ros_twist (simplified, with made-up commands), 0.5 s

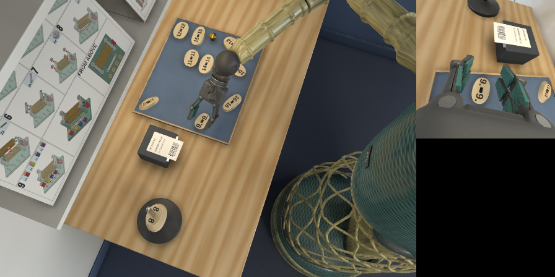R 709 -78 92, 19 69 -70, 97 -26 1, 59. Base. Camera 527 401 1369, 10 -31 -95, -95 -30 0

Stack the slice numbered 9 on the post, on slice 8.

twist: {linear: {x: -0.003, y: -0.031, z: -0.020}, angular: {x: -0.01, y: 0.00, z: -0.02}}
gripper: {position: 0.059}
cmd_vel: {linear: {x: 0.000, y: 0.000}, angular: {z: 0.000}}
